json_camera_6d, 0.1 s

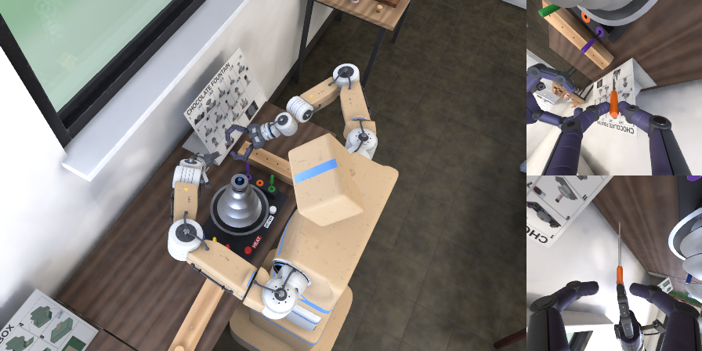R -130 -105 1638, -90 32 31, 31 95 -7, 40, tips 0 -28 130, 0 28 131. L -193 -69 1614, 16 -25 96, -91 35 24, 8, tips 0 12 146, 0 -12 147. Base. Camera 1647, 5 -50 -87
{"right": {"position": [-0.130, -0.105, 1.638], "rotation": [0.314, -0.039, 0.949, 0.314, 0.947, -0.065], "gripper": 0.040, "thumb": [0.000, -0.028, 0.130], "index": [0.000, 0.028, 0.131]}, "left": {"position": [-0.193, -0.069, 1.614], "rotation": [0.392, 0.905, 0.167, -0.906, 0.347, 0.244], "gripper": 0.008, "thumb": [0.000, 0.012, 0.146], "index": [0.000, -0.012, 0.147]}, "base": [0.000, 0.000, 0.000]}

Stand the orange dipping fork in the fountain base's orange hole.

{"right": {"position": [-0.096, -0.145, 1.653], "rotation": [0.409, -0.020, 0.912, 0.390, 0.908, -0.154], "gripper": 0.040, "thumb": [0.000, -0.029, 0.130], "index": [0.000, 0.028, 0.131]}, "left": {"position": [-0.202, -0.049, 1.604], "rotation": [0.401, 0.913, 0.082, -0.910, 0.386, 0.153], "gripper": 0.000, "thumb": [0.000, 0.006, 0.143], "index": [0.000, -0.002, 0.143]}, "base": [0.000, 0.000, 0.000]}
